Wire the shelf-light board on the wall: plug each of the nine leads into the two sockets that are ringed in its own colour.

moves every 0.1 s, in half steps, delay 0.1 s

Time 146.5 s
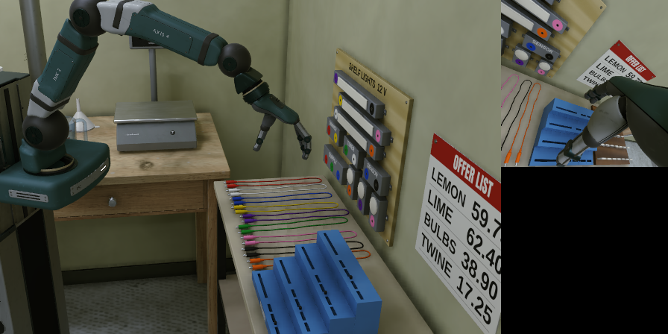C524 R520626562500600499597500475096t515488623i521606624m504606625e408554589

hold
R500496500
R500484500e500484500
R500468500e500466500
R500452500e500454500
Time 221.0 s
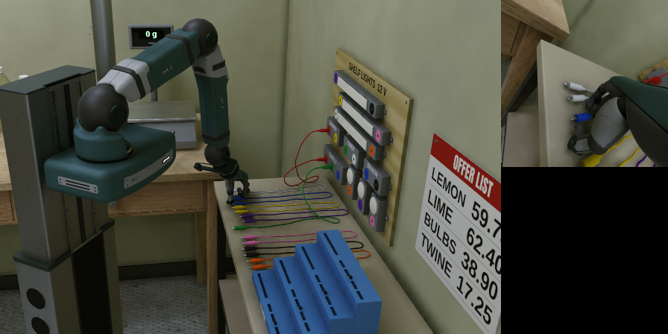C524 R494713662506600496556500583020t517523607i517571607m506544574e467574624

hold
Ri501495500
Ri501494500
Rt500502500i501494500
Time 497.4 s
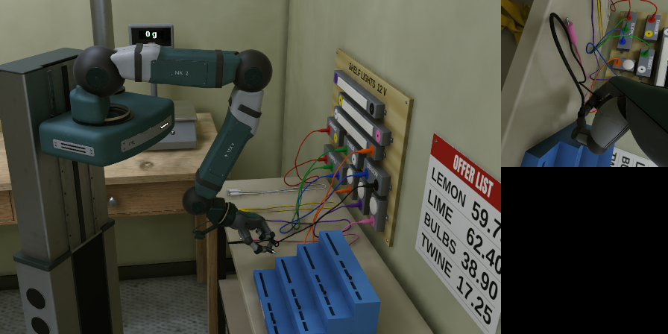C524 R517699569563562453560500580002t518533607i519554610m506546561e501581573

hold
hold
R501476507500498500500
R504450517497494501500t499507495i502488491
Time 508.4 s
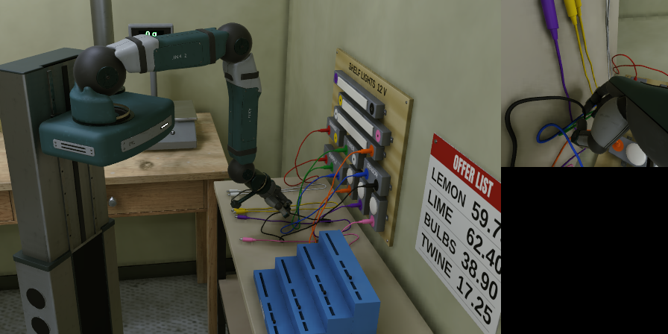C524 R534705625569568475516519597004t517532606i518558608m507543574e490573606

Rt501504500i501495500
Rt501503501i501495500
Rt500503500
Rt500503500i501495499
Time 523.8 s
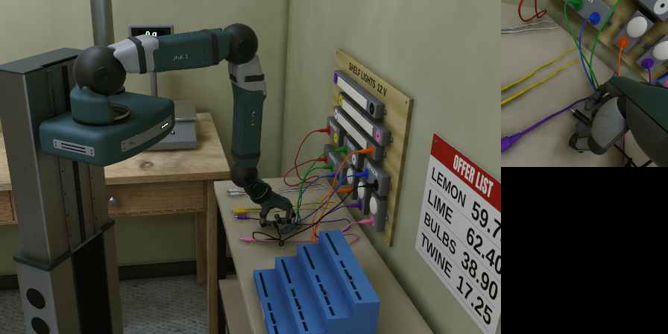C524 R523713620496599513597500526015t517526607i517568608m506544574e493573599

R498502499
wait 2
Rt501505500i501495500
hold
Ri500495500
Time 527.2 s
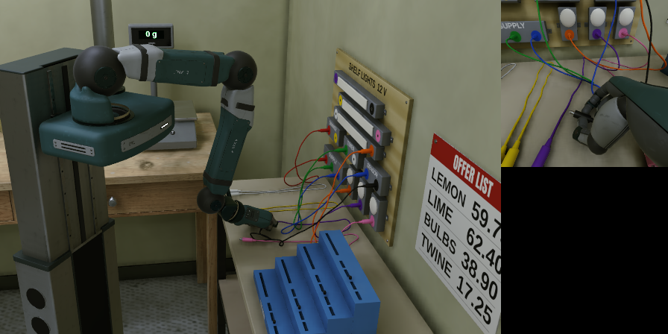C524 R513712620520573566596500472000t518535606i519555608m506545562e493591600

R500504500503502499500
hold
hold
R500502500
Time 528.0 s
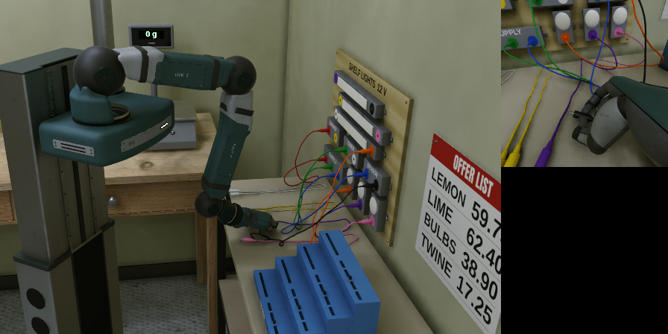C524 R514712620521570568595500470000t518535606i519556608m506545563e493592600

hold
R500498500m500500499
R500478500500500500500t503524484i505477482
R503454499
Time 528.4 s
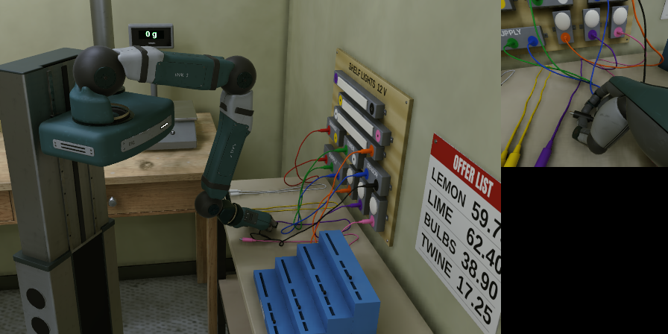C524 R514712620521570568595500470000t518535606i519556608m506545563e493590600

R510430497503504503500
R517416494507510509500
R532404491512518518500
R546398488516526524500
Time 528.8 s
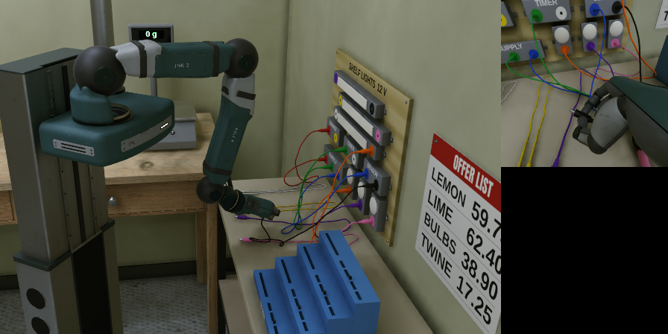C524 R516697619522569569594505466000t518535606i519555608m506545562e494572598

R552396484520530525500
R552396484520532525500
R554394485519532527500
R554396485517532526500
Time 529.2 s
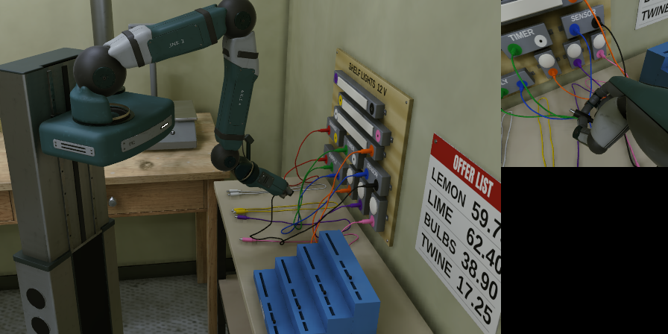C524 R527675617525563573581527449000t518536606i519555608m506545562e488545591

R554396483517532526500
R552396482516532524500
R554394483516532524500
R554394485516534524500
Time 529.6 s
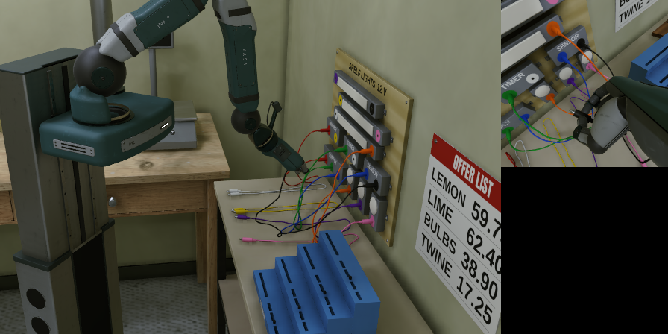C524 R538654614531559574561547437000t518536606i519555608m506545562e477524583

R554394485516534524500
R552396484514534523500
R554396483514534523500
R556400484513534522500
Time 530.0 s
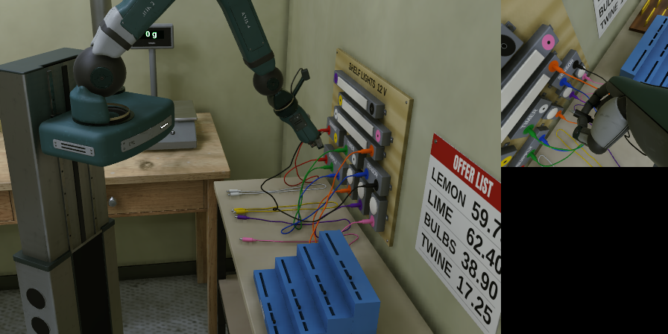C524 R549632611540557572535563431000t518536606i519555608m506545562e465513578

R562418490510528519500
R566442496507522514500
R568476504503514508500
R564498506
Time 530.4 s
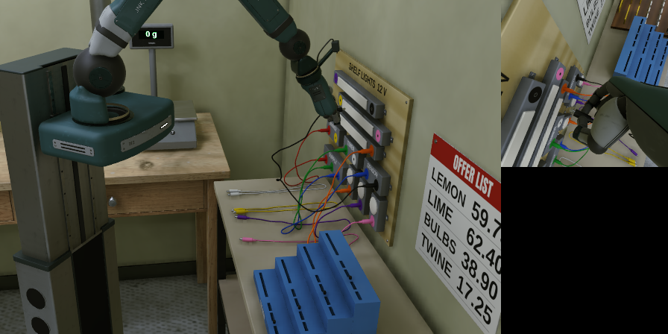C524 R562616609546557568514571431000t518536606i519555608m506545562e466513576

R550508505500502500500
R531508504
R514504502
hold
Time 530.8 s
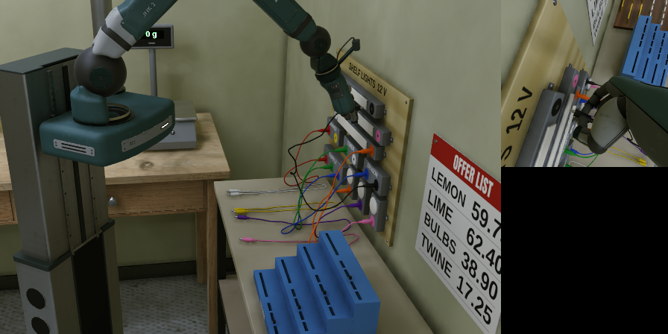C524 R572617611547557567512571431000t518536606i519555608m506545562e471517578

hold
hold
hold
hold
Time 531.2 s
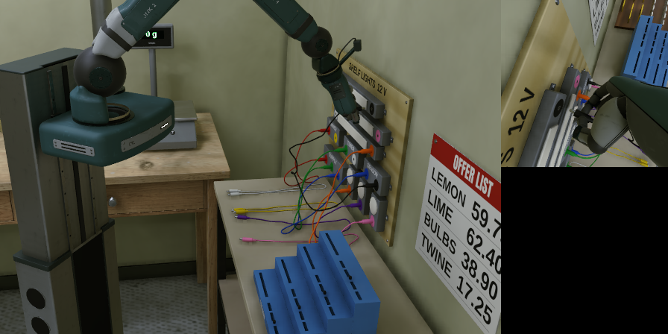C524 R572617611547557567513571431000t518536606i519555608m506545562e471517577

hold
R513504505497498507500
R523506512497498514500
R524506510497498512500
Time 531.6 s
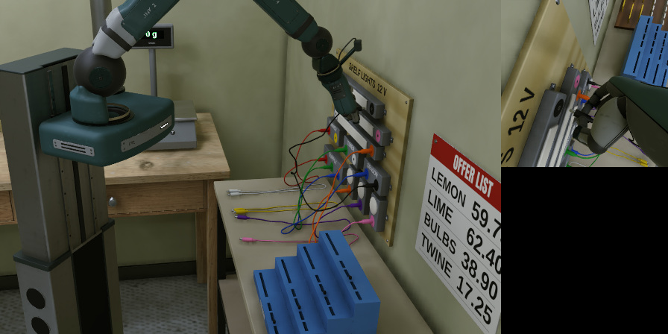C524 R573618611544560567511571430000t518536606i519555608m506545562e473520578

R517504505
R512500503500500500500
R508498501
R508498501
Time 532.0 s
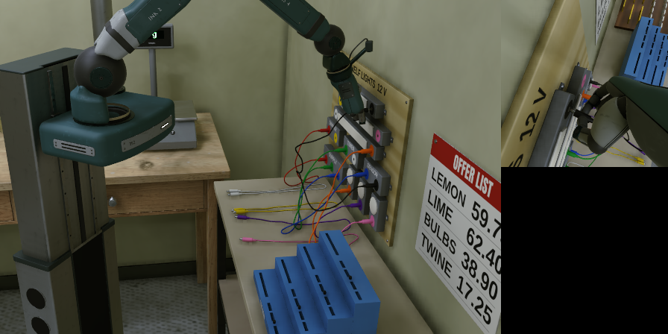C524 R577619613542562566508570429000t518536606i519555608m506545562e476522579

R509500499
R507498499
R506496496
R506494496
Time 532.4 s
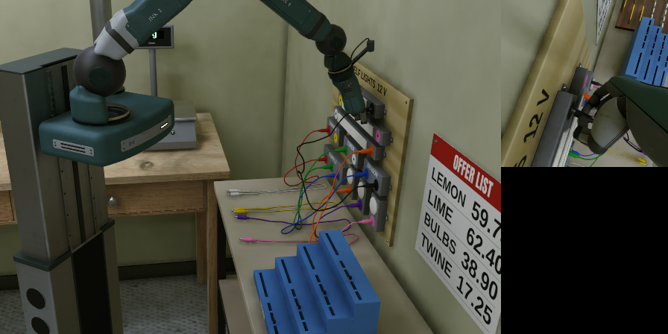C524 R577618612542562566509570429000t517536606i519555608m506545562e476523579

R506494496
R505492493500502500500
hold
hold
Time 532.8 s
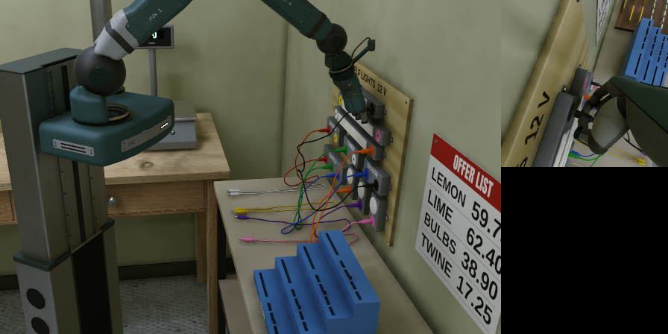C524 R578618612542562566508570429000t516536606i519555608m506545562e476522579

R503496499
hold
hold
hold
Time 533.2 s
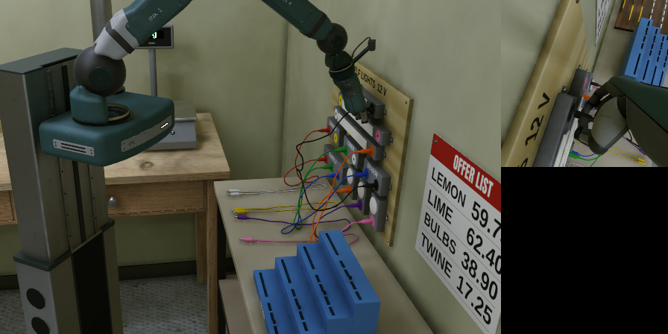C524 R578618612542562566508570429000t516536606i519555608m506545562e476522579

hold
R505494498t506523485i506477481
hold
R509492499
R513494499
R515494500
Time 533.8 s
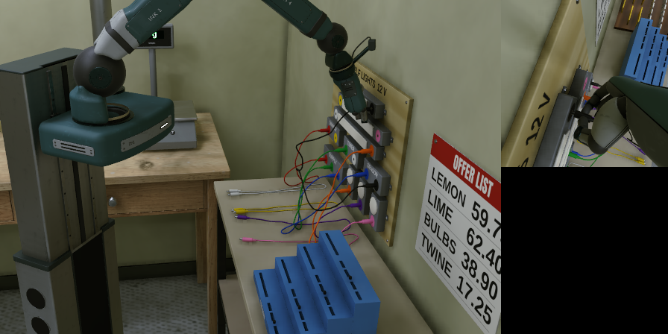C524 R578618612542562566507570429000t516536607i519555608m506545562e476523579

R517492500
R518494503
R516494502
R516494502
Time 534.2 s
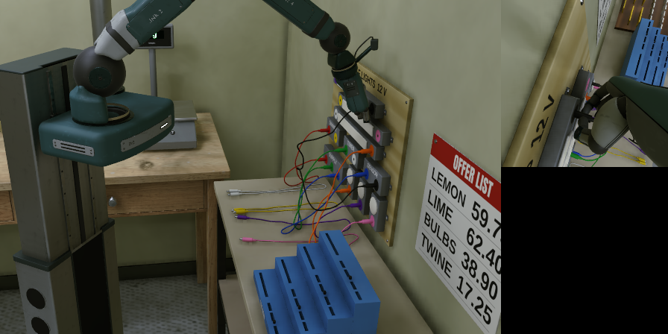C524 R579618612542562566507570429000t516536606i519556608m506545562e477524579

R519494501
Rt505523483i506477482
R518494503
hold
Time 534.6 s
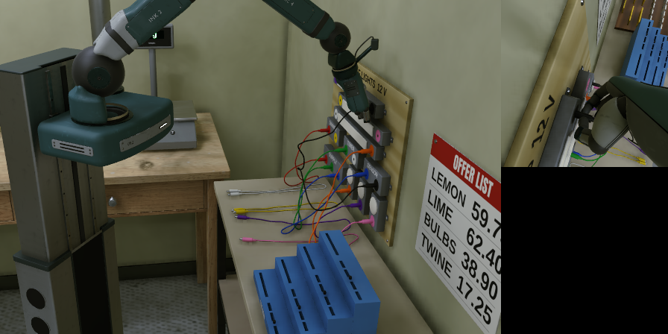C524 R580618612542562566507570429000t515536606i518556608m506545562e478524579

hold
hold
R504498500t504516490i504484489
R494500498500500500500t501504498i501495498
R492500499t500498500i500501500
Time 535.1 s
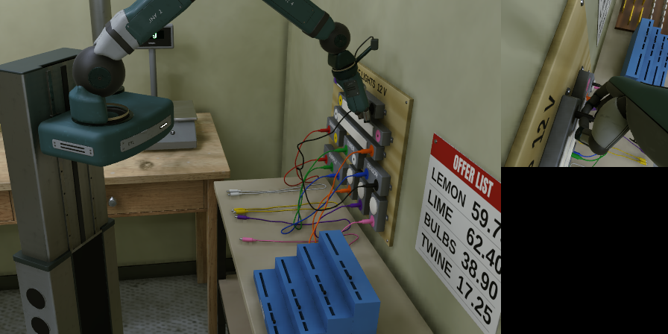C524 R579617612543562566507570429000t515535606i519556609m506545562e477523579

Rt499496501i499504500
Rt499494499i499508499m500500501
Rt500490500i499512499m500499506
Rt502494500i499508499m500498507
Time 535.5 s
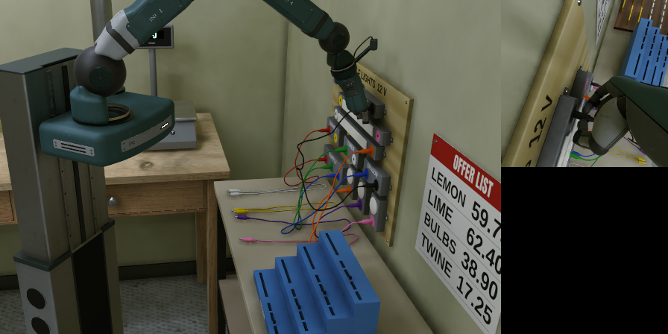C524 R579618612542562566507570429010t515529606i518563608m506544564e476523579

Rt502498500m500498508
R497498497t501497500i499504500m500500506
R488488487500502500500m500501504
R475474477t500497500m500501503
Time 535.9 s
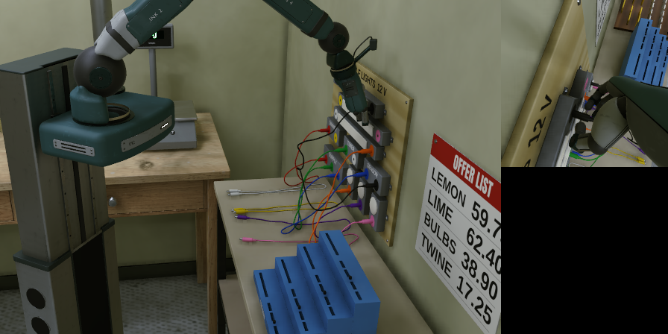C524 R578617611542562566507570429018t516524606i517570608m506543573e476522578

R448460473500502500500i500501500
R424460474498498499500
R410486477491480496500
R408520482484460491500
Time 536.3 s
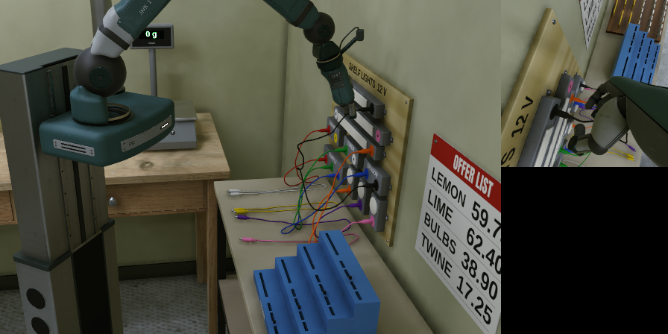C524 R564611606541563566511569428019t517523606i517571608m506543574e464512575

R423552488477446488500
R437570492475440488500
R446578495473440487500
R446578495471440486500
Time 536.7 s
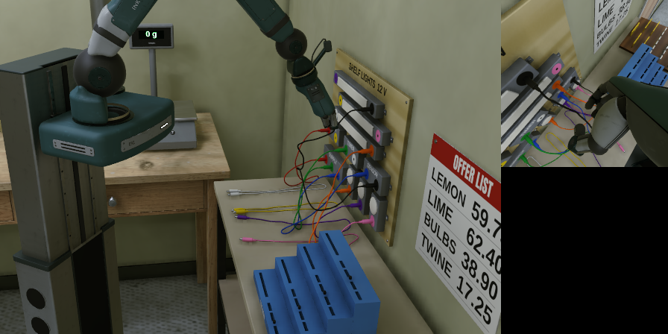C524 R549624603520572567546553429019t517523606i517571608m506543574e462510574

R446576495471440486500
R446576495471440486500
R448576496469440485500
R448574496469440485500
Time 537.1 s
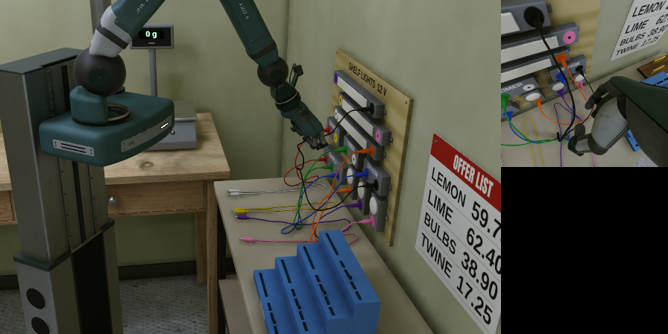C524 R537640602501584555578533447019t517523606i517571608m506543574e466513575

R447574498469440485500
R447574498470442484500
R447574498470442484500
R449572499467442485500
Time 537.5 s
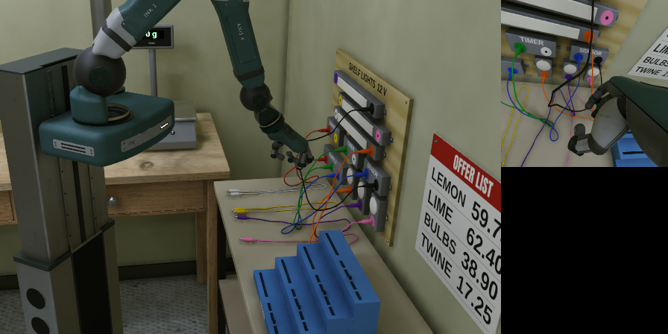C524 R526656600493594533597515479019t517523606i517571608m506543574e474520578

R449570499467442485500
R449570499468442483500
R448570501468442483500
R448570501468442483500
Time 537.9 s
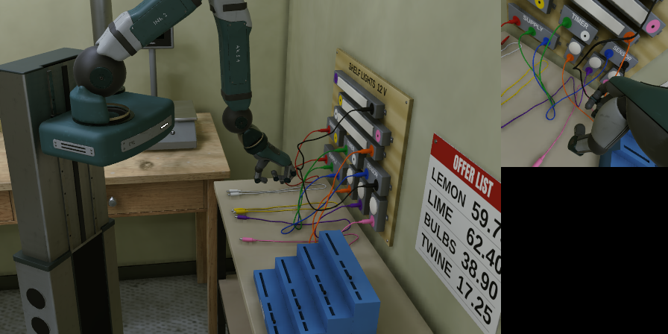C524 R516671599496600508598502519019t517523606i517571608m506543574e482530583

R448570501468444483500
R451572500468444483500
R452578500469446481500
R459586501473452482500
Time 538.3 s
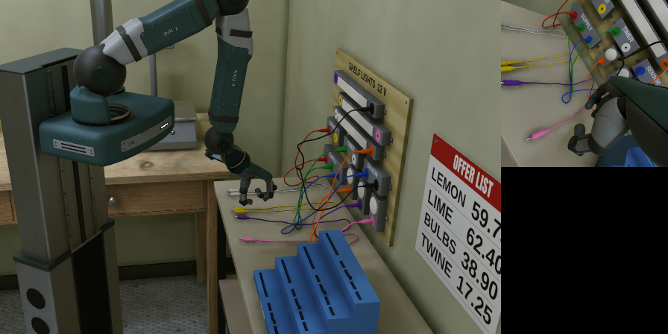C524 R506686598511598486583499555019t517523606i517571608m506543574e489546590

R471588501483468489500
R487582501491486494500
R494562500498496499500
R497542501
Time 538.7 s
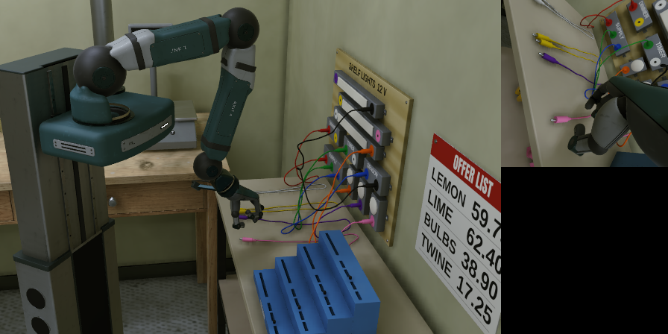C524 R503702597519596479574500567019t517523606i517571608m506543574e494565594

R499520502
hold
R500500500
hold
R500504500
R500522500
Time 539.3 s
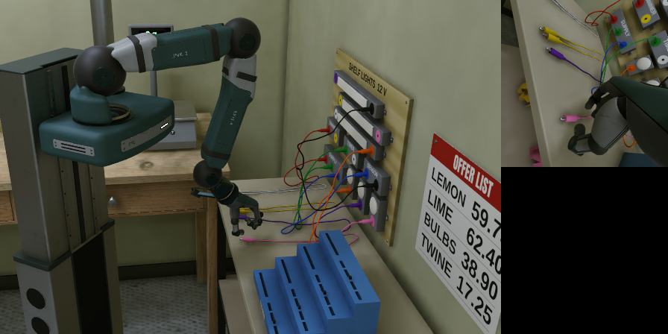C524 R503705598518596480574500567019t517523606i517571608m506543574e495568595

R500540500
R500538500
R500526500
hold
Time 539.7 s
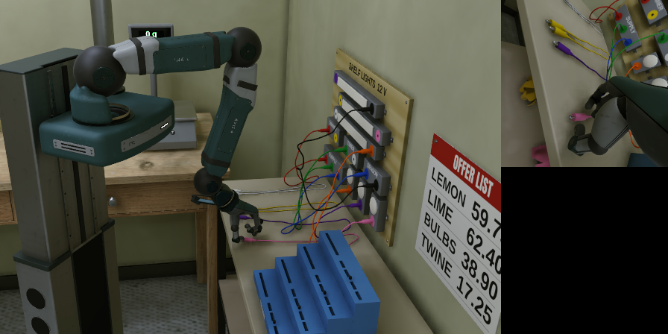C524 R503712598518596480574500567019t517523606i517571608m506543574e495575595

hold
R500500500
hold
Rt501505500i501495500
hold
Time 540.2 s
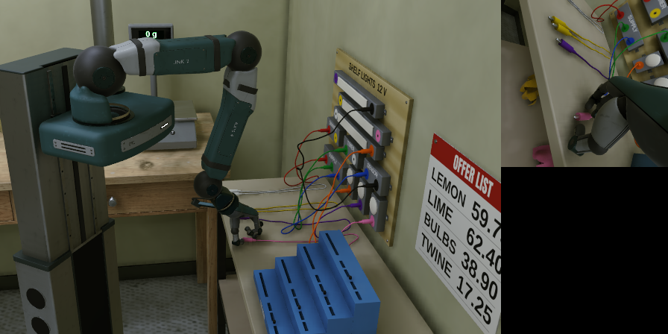C524 R503713598518596480574500567018t517523606i517570608m506543574e495575595

Ri501495500
Ri500495500
Rt500501500i500495500
Rt500502500i500495500
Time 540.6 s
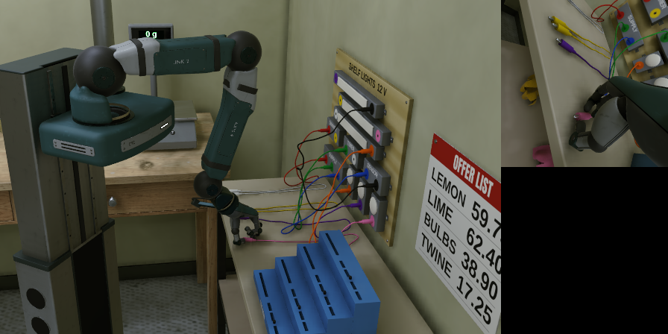C524 R503713598518596480574500567011t517528607i518563608m506543574e495575595

Rt500503500i501495500
Rt500504500i501495500
Rt500504500i500495500
Rt500504500i500495500
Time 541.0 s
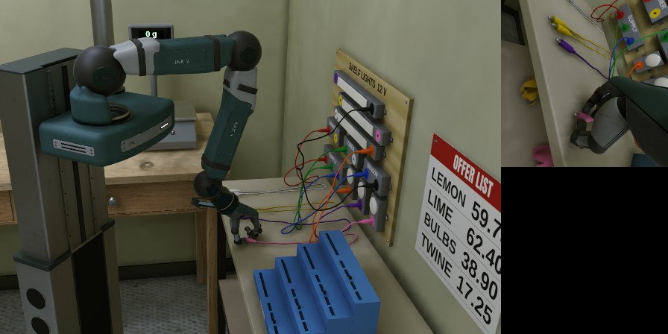C524 R503712598518596480574500567004t517531607i518558608m506543574e495575595

Rt500500499i500498499
Rt501503498i501496497m500500498
Rt501507496i502492495m500500497
Rt501509496i502492495m500500497
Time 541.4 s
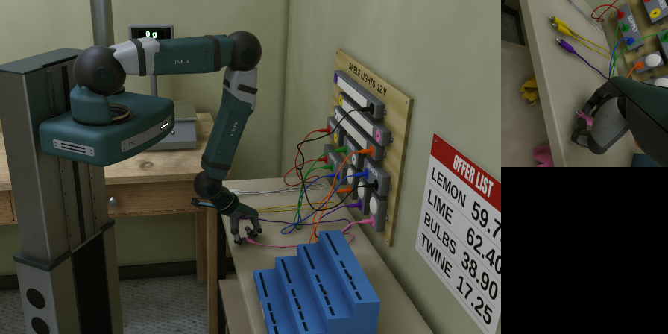C524 R503713598518596480574500567001t518533606i519556607m506543572e495575595

Rt501509496i502491495m500500497
Rt500507497i501491496m500500497
Rt500504499i500494498m500500497
Rt500502500i500495498m500500497
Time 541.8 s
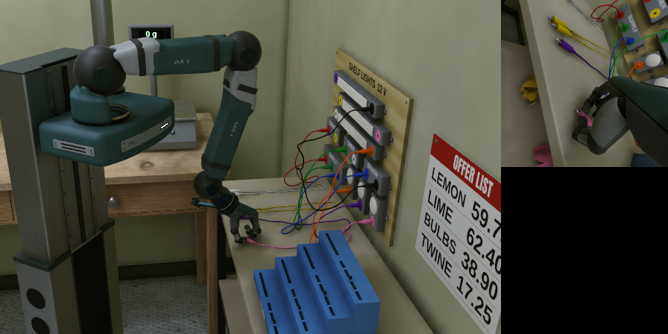C524 R503712598518596480574500567000t518534606i519556608m506543569e495575595

Rt500502499m500500497
Rm500500497
Rt500503499m500500497
Rt500502499i500496498m500500499
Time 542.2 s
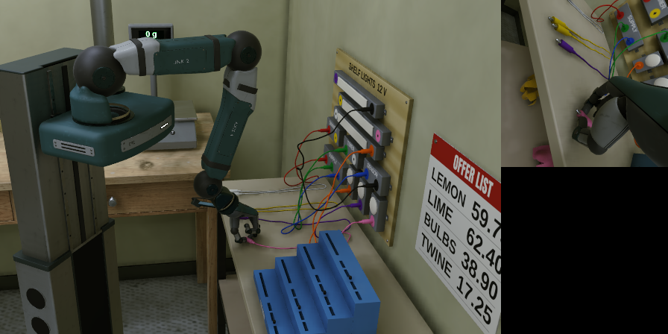C524 R503712598518596480574500567000t518534606i520556608m506543565e495575595

Rt500501500i500499500m500500501
Rt500498500i500502500m500500502
Rt500496502i500504500
Rt500493500i500509500m500500502
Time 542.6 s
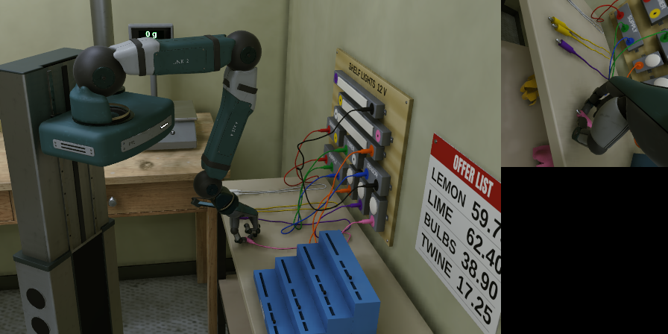C524 R503712598518596480574500567003t518533606i519558608m506543566e495575595

Rt500492500i499510499m500500504
Rt500498499i498509499m500500506
Rt500501500m500500505
Ri499500500m500500504
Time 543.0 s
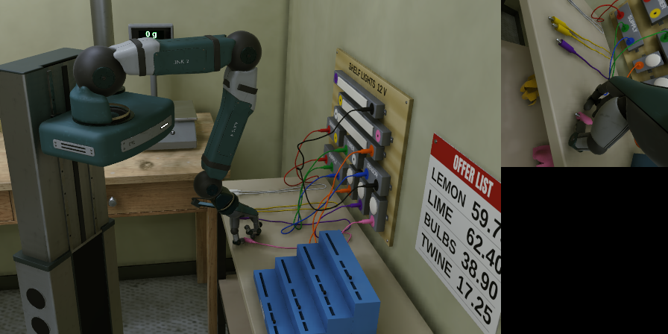C524 R503713598518596480574500567013t518528606i518568607m506543572e495575595

Ri500497500
hold
Ri500498500
hold
R501500498503508503500
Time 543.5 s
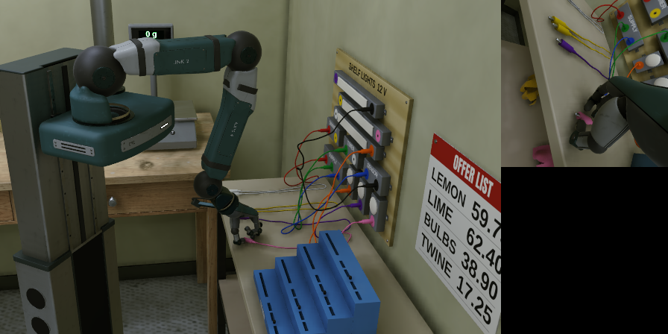C524 R503713598518596480574500567011t518529606i518565607m506543574e495575595

R502500494519532512500
R506500491527548518500
R507500492520536515500
R505498493
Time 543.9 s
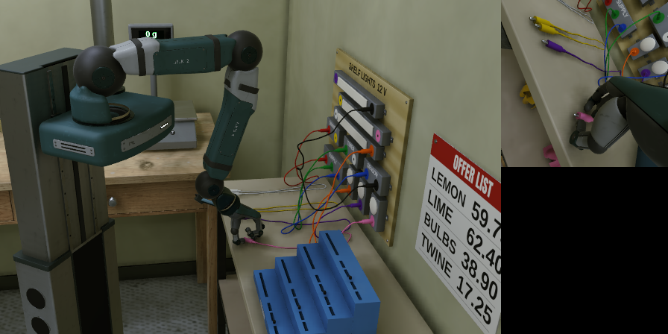C524 R503713597506599490587500549010t518529606i518565607m506543574e496574592

R503498497
R501500498
R501500498500500500500
hold
